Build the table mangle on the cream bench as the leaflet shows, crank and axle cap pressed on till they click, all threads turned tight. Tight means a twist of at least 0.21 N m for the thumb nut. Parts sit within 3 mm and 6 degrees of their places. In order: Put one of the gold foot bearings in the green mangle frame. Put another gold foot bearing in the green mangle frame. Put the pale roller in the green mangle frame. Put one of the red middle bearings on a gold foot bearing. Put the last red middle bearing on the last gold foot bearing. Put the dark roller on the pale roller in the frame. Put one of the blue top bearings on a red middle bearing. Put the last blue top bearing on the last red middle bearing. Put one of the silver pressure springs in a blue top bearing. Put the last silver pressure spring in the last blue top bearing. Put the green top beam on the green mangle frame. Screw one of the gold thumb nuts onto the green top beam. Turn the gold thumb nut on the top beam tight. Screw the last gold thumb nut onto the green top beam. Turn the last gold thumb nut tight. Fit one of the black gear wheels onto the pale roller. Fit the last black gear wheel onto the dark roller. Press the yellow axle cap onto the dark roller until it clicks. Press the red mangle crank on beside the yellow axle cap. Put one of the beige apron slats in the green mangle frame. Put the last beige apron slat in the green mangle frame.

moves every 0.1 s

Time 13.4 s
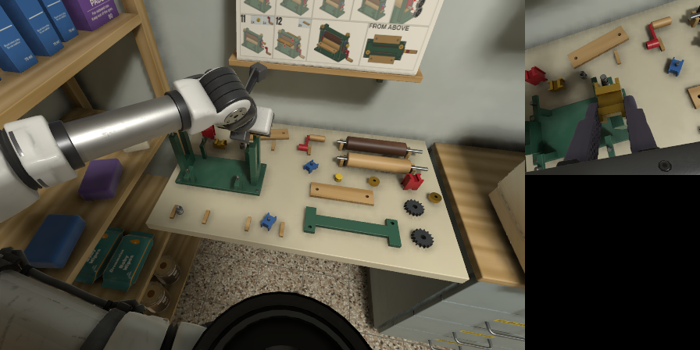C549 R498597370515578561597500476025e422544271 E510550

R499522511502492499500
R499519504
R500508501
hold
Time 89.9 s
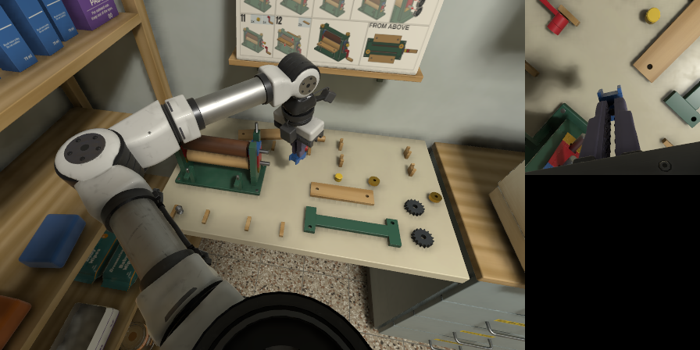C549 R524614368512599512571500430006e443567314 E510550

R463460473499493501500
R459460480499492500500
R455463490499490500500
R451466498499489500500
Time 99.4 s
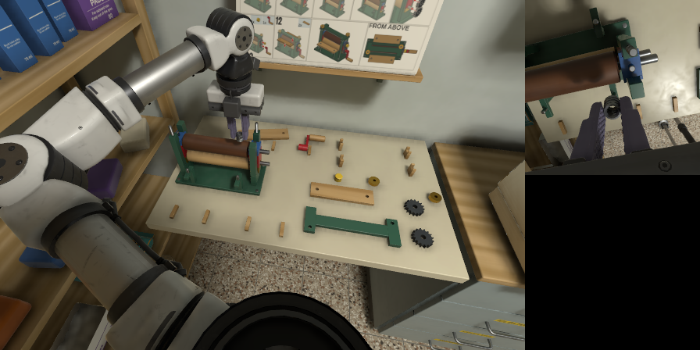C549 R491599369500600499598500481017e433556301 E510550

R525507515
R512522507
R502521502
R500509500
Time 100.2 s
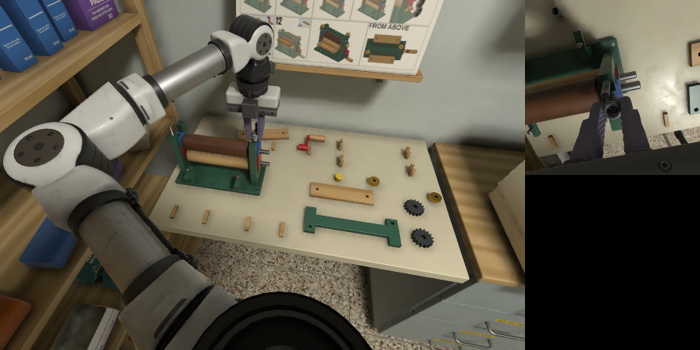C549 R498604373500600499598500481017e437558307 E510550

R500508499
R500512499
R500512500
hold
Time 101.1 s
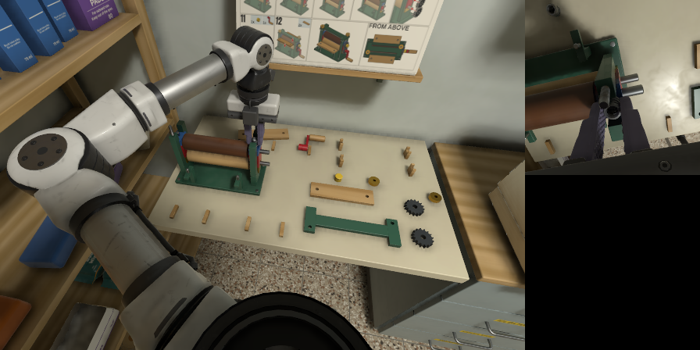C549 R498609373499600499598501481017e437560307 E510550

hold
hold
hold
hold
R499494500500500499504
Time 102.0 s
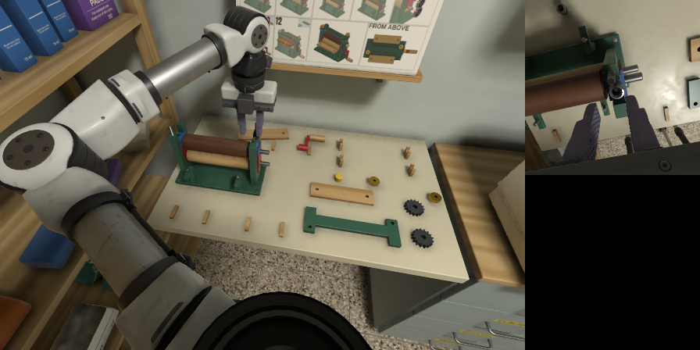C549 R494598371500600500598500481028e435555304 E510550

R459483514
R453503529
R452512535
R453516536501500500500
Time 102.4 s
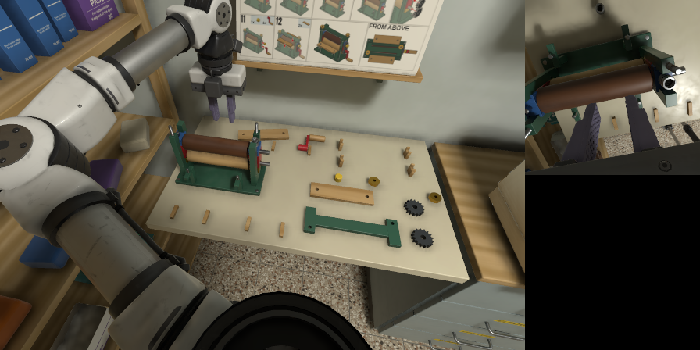C549 R477596380501600499598499481028e435553301 E510550

R456520537502500500500
R462528538505500500500
R471536540508500500500
R482543539510500499500
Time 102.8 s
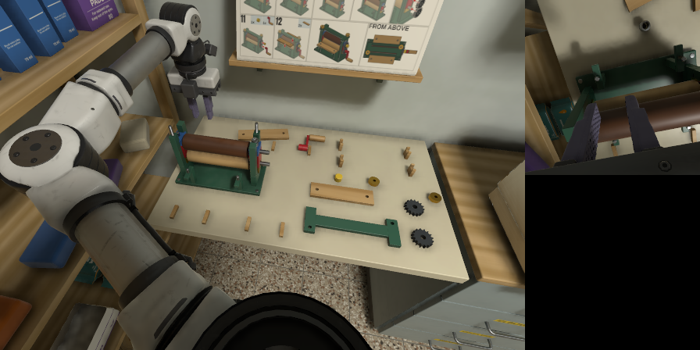C549 R462606395502600505598499481028e436559306 E510550

R492549537512500498500
R501553534514500498500
R506555532515500498500
R516549525514500498500
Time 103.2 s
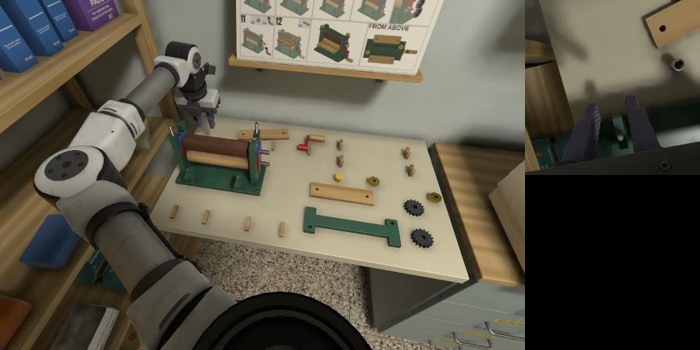C549 R460626409505598521598499481028e437572308 E510550

R529540514512500498500
R540526501508500499500
R545513490
R544503485502500500500
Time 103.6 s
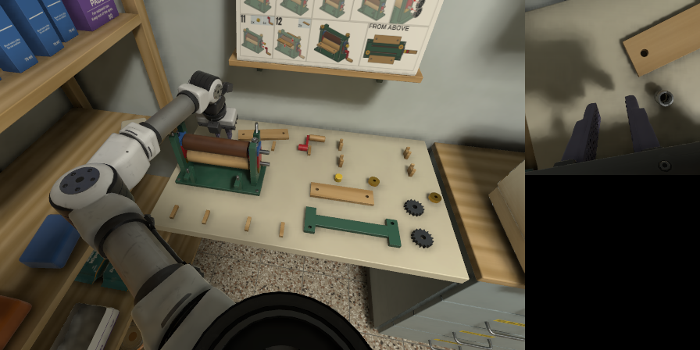C549 R474637411506594532598500481028e437579308 E510550

R540500485
R528500489
R514501494
hold
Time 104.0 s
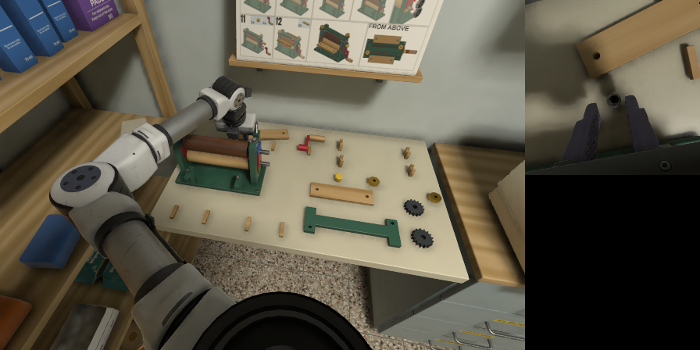C549 R486638406506594533598500481028e437578308 E510550

hold
hold
R501508503
R501515506
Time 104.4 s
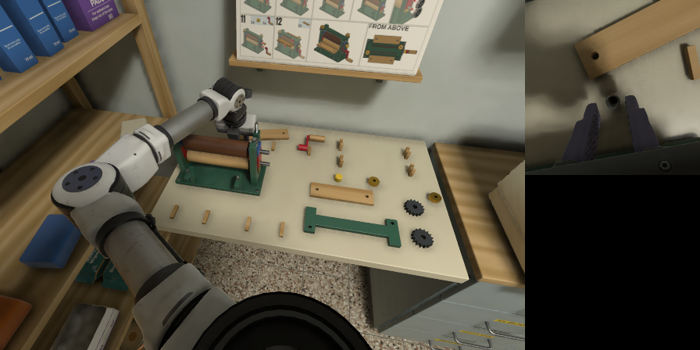C549 R486640407506594533598500481028e437579308 E510550

R502519506
R501515505
R501509503
hold
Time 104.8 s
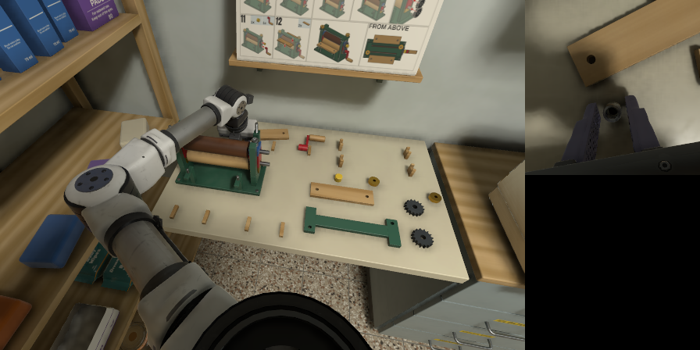C549 R486645409506594533598500481028e439582310 E510550

hold
R500500500500500500471
hold
hold
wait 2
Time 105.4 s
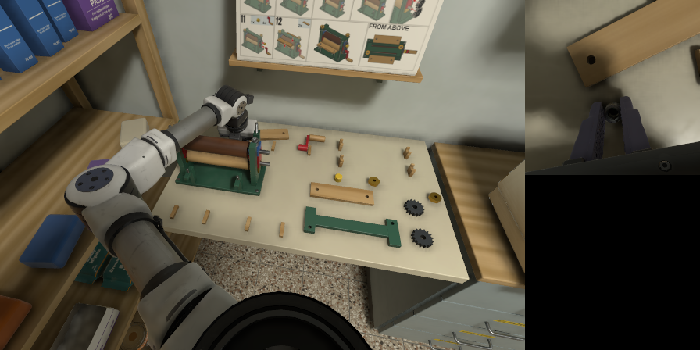C549 R486645409506594533598500481018e439582310 E510550

hold
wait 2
R500492500
R499485500
R494481500
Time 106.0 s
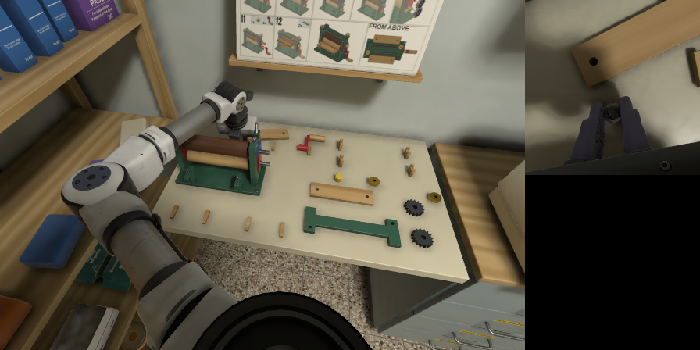C549 R486641409506594533598500481017e439580310 E510550

R487481500
R476481497
R467479494
R462471490e483489480
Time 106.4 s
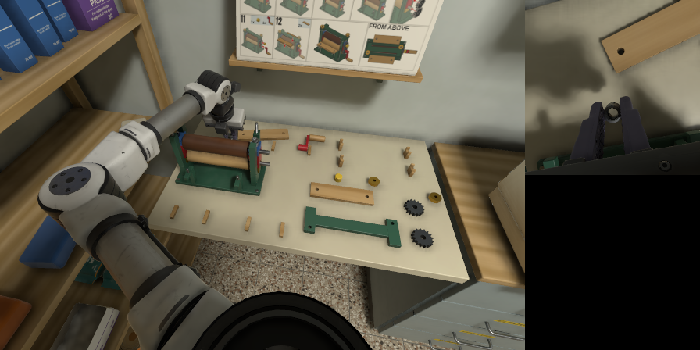C549 R476633407506594533598500481017e435577306 E510550

R462461487e483486479
R464455485
R467451484
R471451482
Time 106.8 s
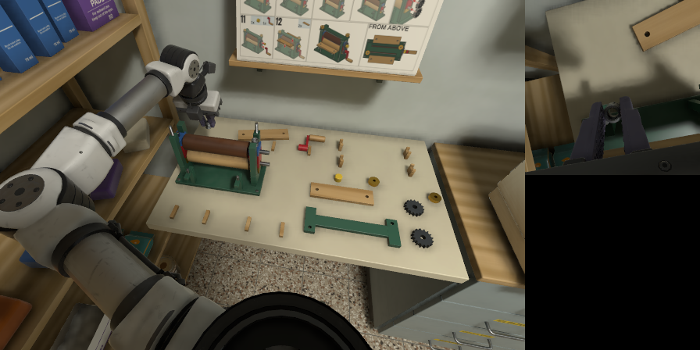C549 R462615401506594533598500481017e429570297 E510550

R475449479
R474454473
R473463467
R474485468
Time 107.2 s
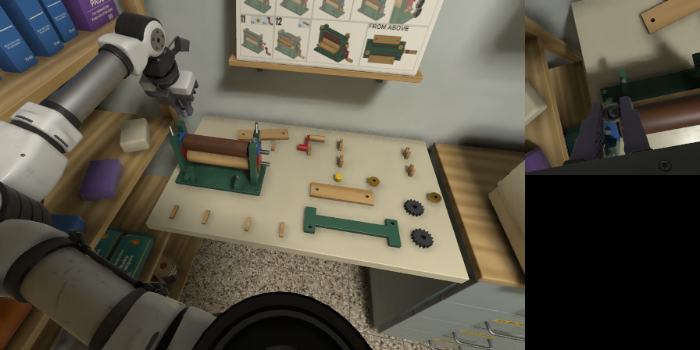C549 R451598390506594533598500481017e424561287 E510550

R479505473
R488519485
R495521494
R500515499
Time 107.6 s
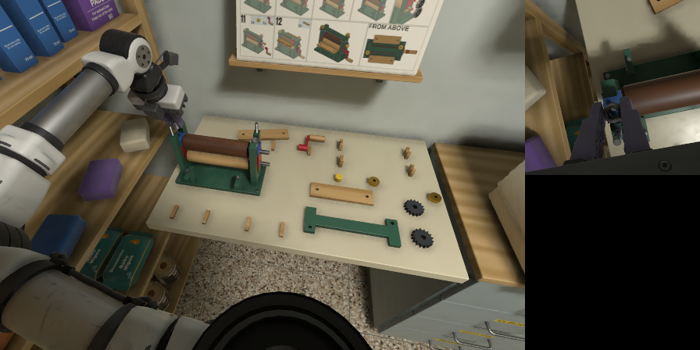C549 R447604384506594533598500481017e420564279 E510550

hold
hold
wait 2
R499504501
R499508500500500499500
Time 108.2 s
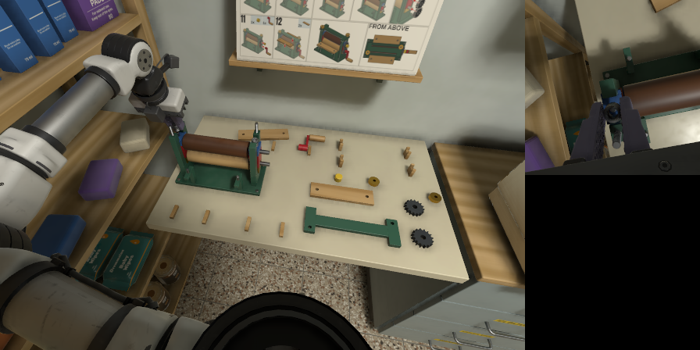C549 R447605384506594533598500481017e420565278 E510550

R499512500
R500512500
R500509500
hold
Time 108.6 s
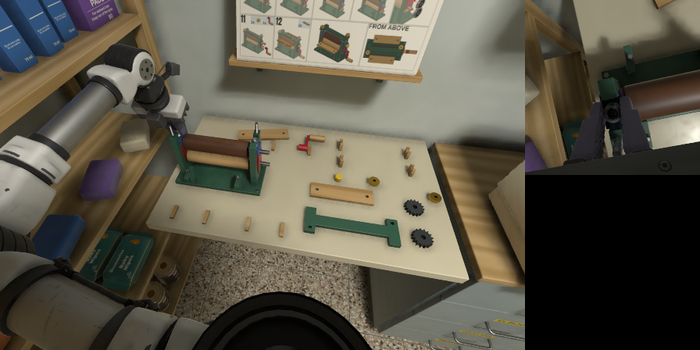C549 R446610384507594533598499481017e419567278 E510550

hold
hold
R501500500500500500510
R501500500500500500507
hold
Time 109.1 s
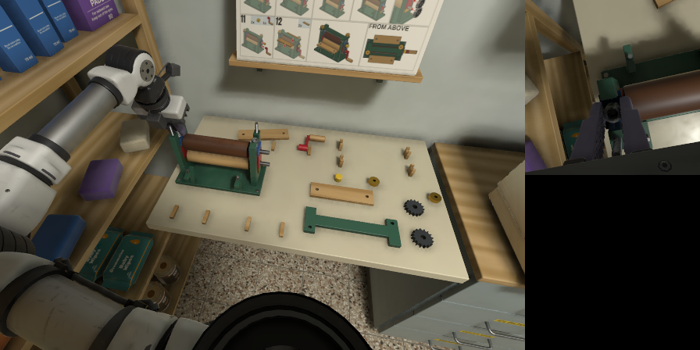C549 R447610384507594533598499481017e419567278 E510550

hold
hold
hold
R500497500500500500517
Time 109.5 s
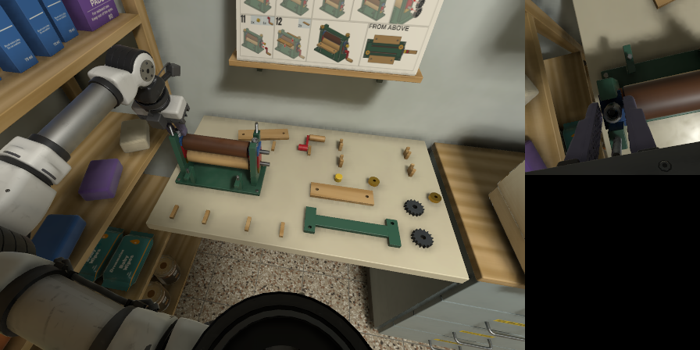C549 R447610384507594533598499481024e419567278 E510550

R500485498500502501500
R502472495499505502500
R512470490498510503500
R526476487498515505500
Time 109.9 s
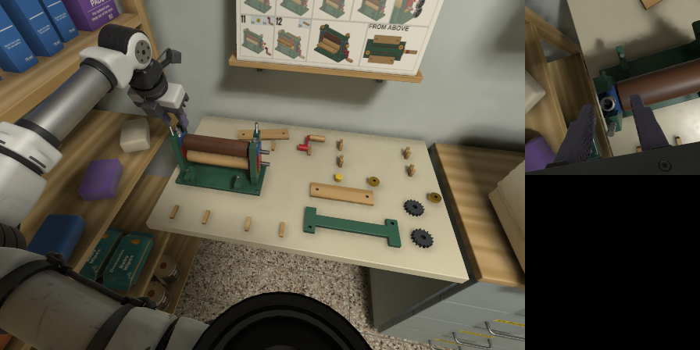C549 R450600381507595531596502472041e420563278 E510550

R542489484497518506500
R552497481497519505500
R557503479496519504500
R557504479497519504500e506496513
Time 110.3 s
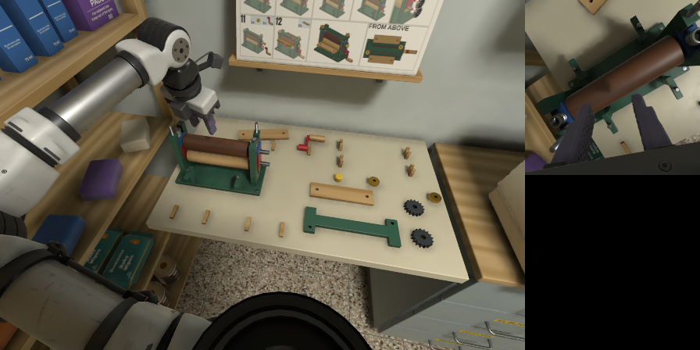C549 R470599374507597525585507448041e421559280 E510550

R558504479497519505500e508497518
R557504479497518505500
R558503479496518505500
R557503479496518504500
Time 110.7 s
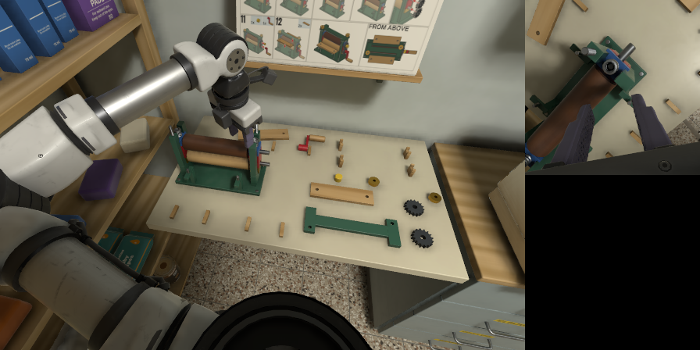C549 R493600365506598519568510427041e425556288 E510550

R557503479497519504500
R557504479497519504500
R556506479497519505500
R555509478496518504500
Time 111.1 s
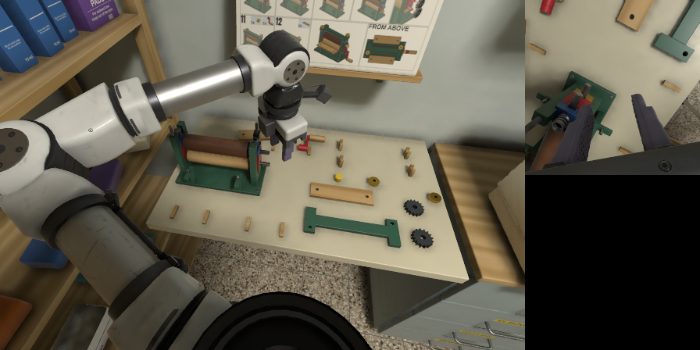C549 R515602356503599514546511412041e434553301 E510550

R554515477496519504500
R552520477496519503500
R549526477497519503500
R545531477497519502500
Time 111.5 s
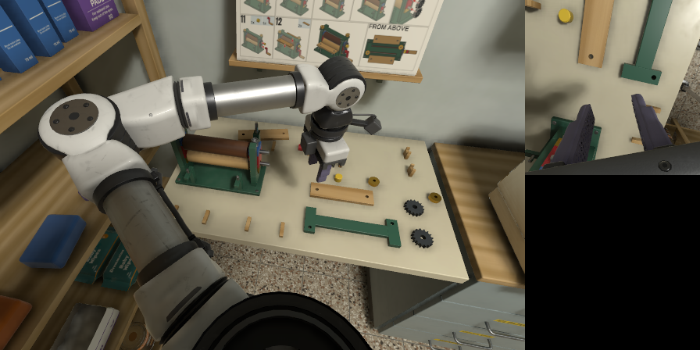C549 R536611347501600508521508403041e446553314 E510550

R541537476496519502500
R538541477496518502500
R537543477496518502500
R536543478496517501500e533526523
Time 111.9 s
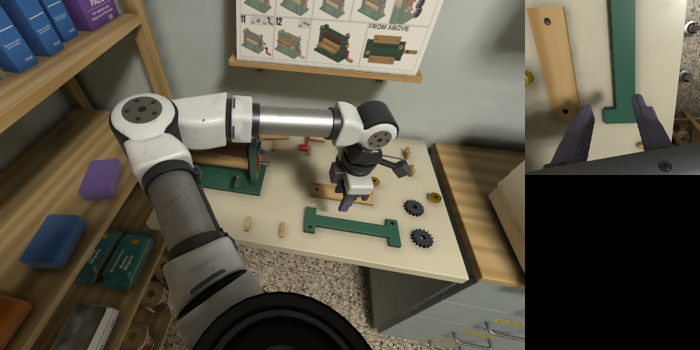C549 R551628337499600503495503400041e459560325 E510550

R530542481497515501500e531527519
R523538486498511501500
R513524492499506500500
hold
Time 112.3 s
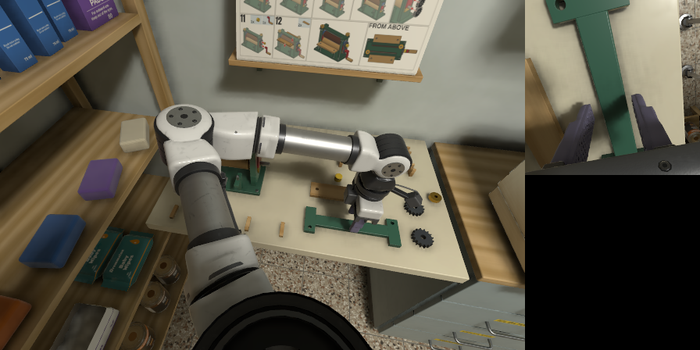C549 R559640332499600500482500402041e470569331 E510550

hold
hold
R500500500
R500504500
R500512500500501500500
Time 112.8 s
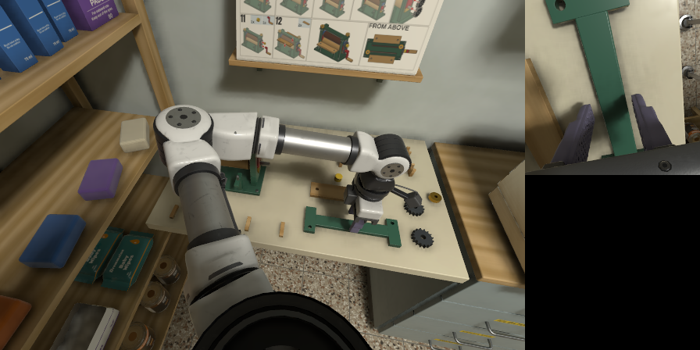C549 R559640332499600500482500402041e470569331 E510550

R500517500
R500517500
R500512500
hold
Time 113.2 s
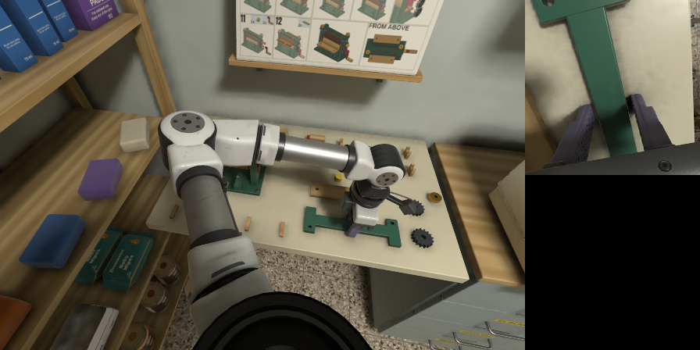C549 R559646332499600500481499402041e470572332 E510550

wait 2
R500500500500500500460
R500500500500500500460
R500500500500500500460
hold
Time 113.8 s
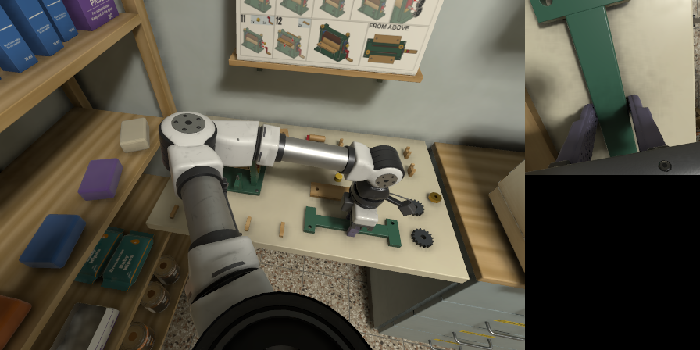C549 R559647332499600500481500402031e470572332 E510550

R500500500500500500468
hold
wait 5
R500491500
R498482501
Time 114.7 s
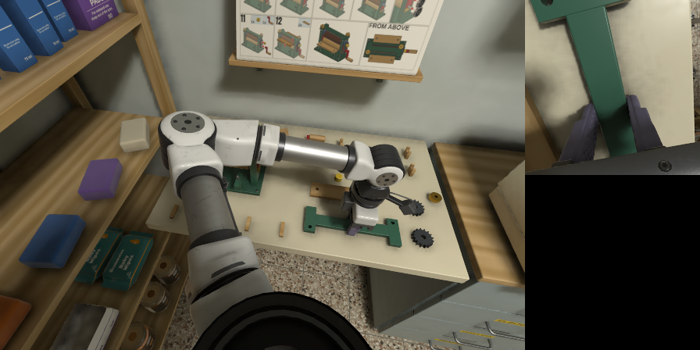C549 R559645332499600500481500402031e470572332 E510550

R492469506
R482459512
R473454518
R467454522
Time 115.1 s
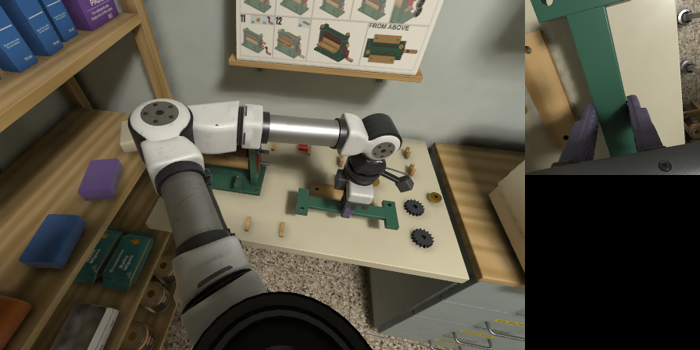C549 R551630337499600500481500402031e463564328 E510550

R465456523
R465456524
R465456524
R465456524e479488482
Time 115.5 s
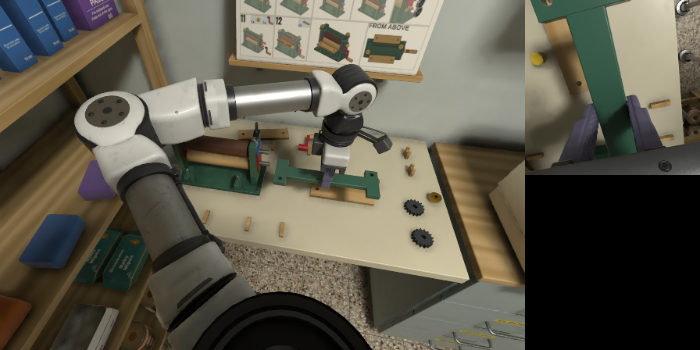C549 R537612347499600500481500402031e452556320 E510550

R464458525e482489483
R462461526e483489483
R458468529e484490483
R455475531
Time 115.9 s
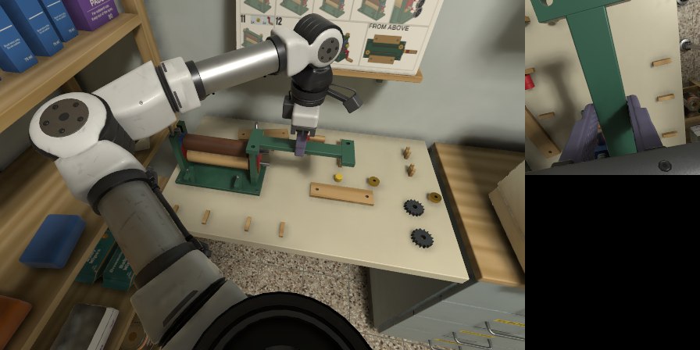C549 R521598358499600499481499402031e445552313 E510550

R452484533
R450490532
R448493529
R446493524
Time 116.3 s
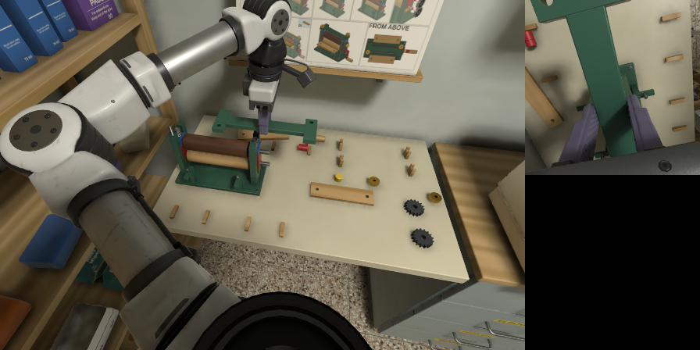C549 R501594371499600499481499402031e440552308 E510550

R443493519
R442493515e486493480
R443495512e488488480
R448499510e490492483
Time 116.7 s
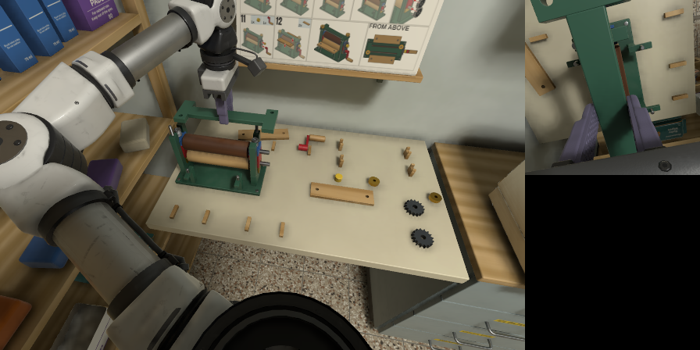C549 R478592377499600499481499402031e435551301 E510550

R465507506
R484514503
R498511501
R501504500
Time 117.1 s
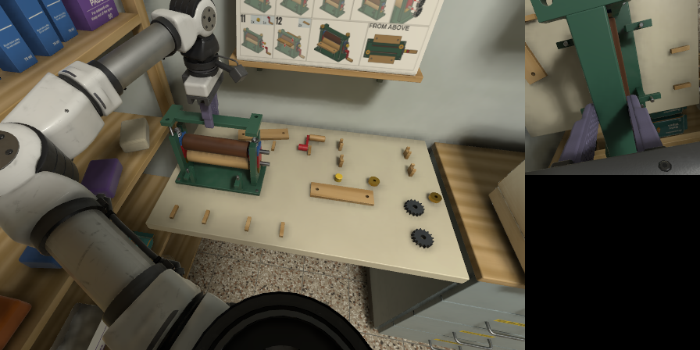C549 R472597378499600499481499402031e432552298 E510550

hold
hold
hold
R500501499
R500503499
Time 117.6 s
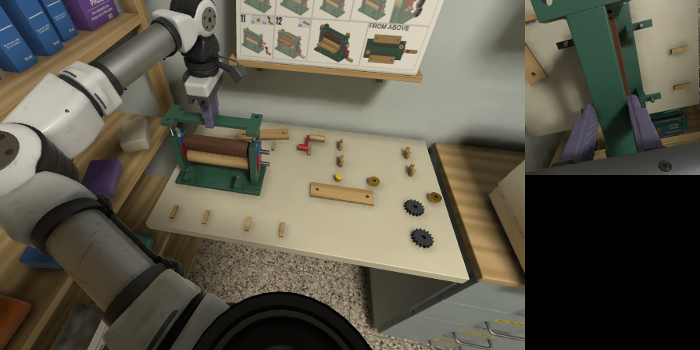C549 R472597378499600499481499402031e432552298 E510550

R500505499
R500504500
R500502500
hold
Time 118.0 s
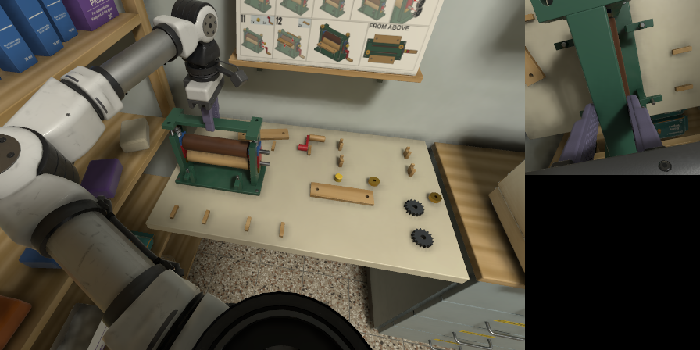C549 R472599378499600499481499402031e432553298 E510550

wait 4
R499498499
hold
hold
hold
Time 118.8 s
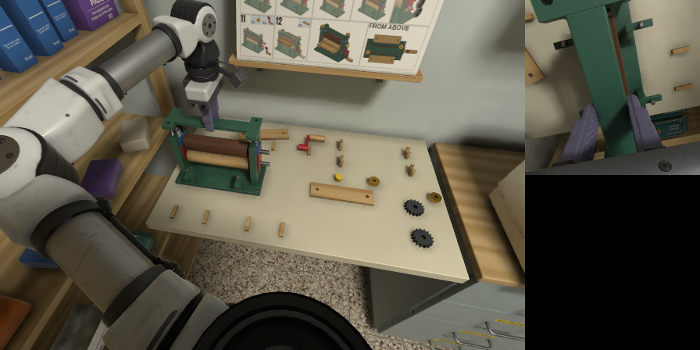C549 R472599378499600499481499402031e432553298 E510550

R501508500
R501517500
R500518499
R499511500500500500510
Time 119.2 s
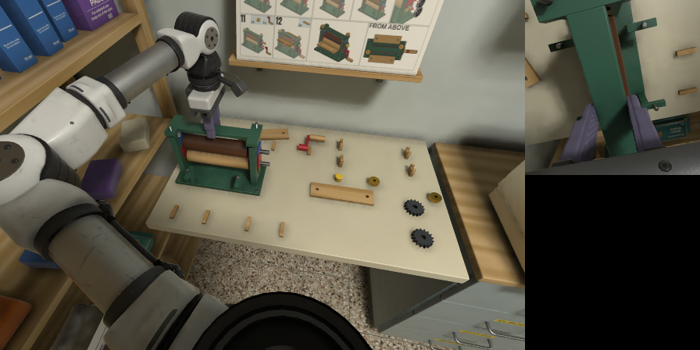C549 R472605378499600499481499402031e431556298 E510550

R500504500500500500506
hold
hold
hold
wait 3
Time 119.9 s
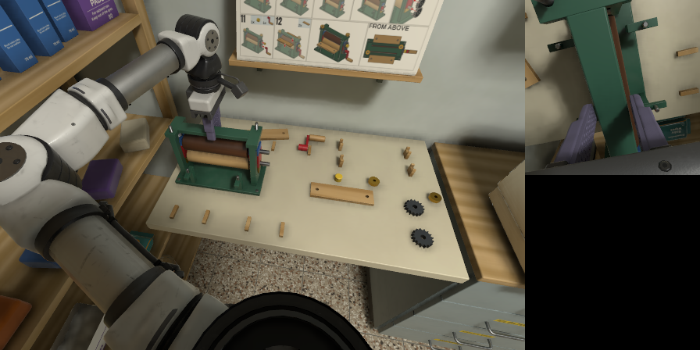C549 R472605378499600499481499402037e431556298 E510550

R511489500500498500503
R524479501500497500500
R541478502500495500500
R552485503500493500500
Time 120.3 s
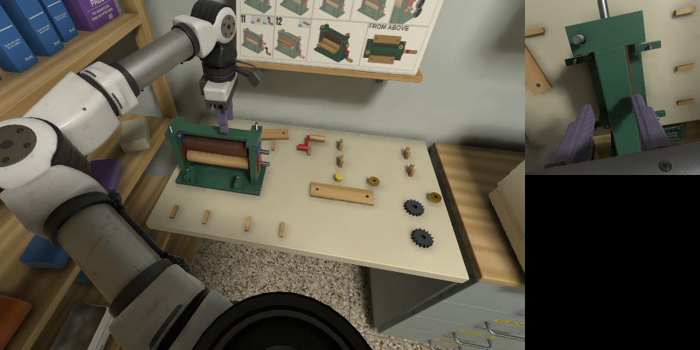C549 R483599378499600499486499401040e434553302 E510550

R559492502500492500500
R561495501500491500500
R561501498500488500500
R560507496500486500500
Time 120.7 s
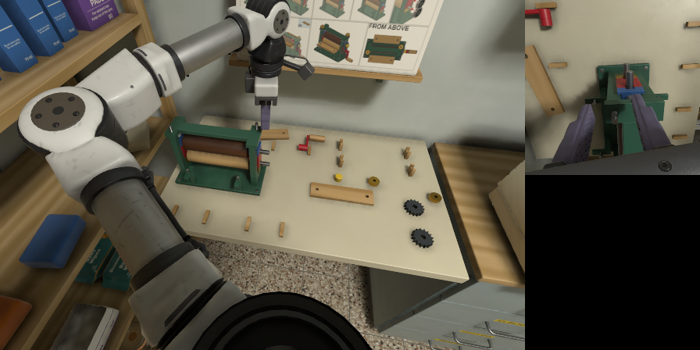C549 R507598378499600499501499400040e445549312 E510550

R558515493500484499500
R556519491500483499500
R555523489500483500500
R554525489500483500500
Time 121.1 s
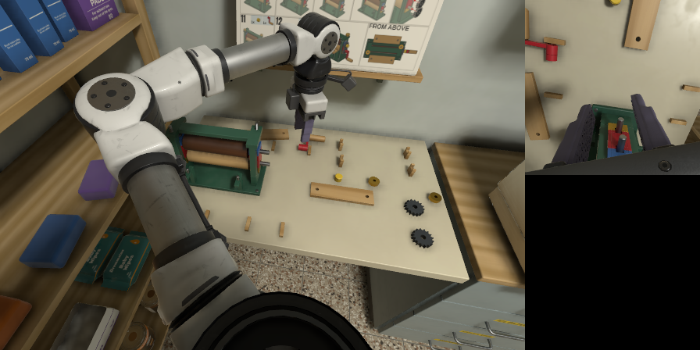C549 R530606374499600499524499403040e456550320 E510550

R554527491500484500500
R553528492500485499500
R553528493501486500500
R552529494501487500500
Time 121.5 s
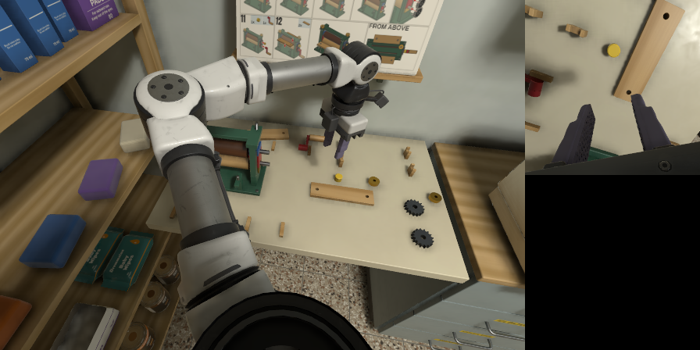C549 R551617371499600499544500410040e469553329 E510550

R553529495500488500500
R552531496500489499500
R552531496500490499500
R550531496501490500500
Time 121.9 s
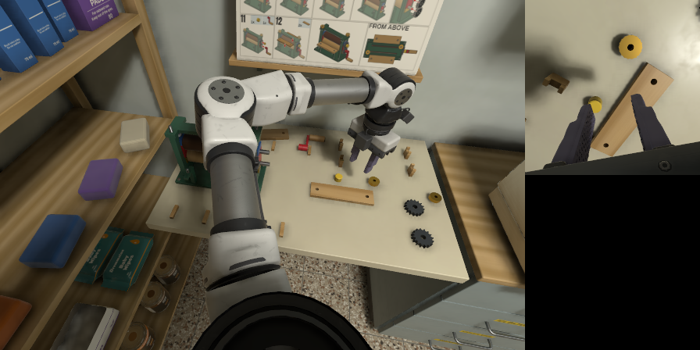C549 R572629369499600499557499418040e486559336 E510550

R545531497501492500500
R536531498500493500500
R520521499
hold
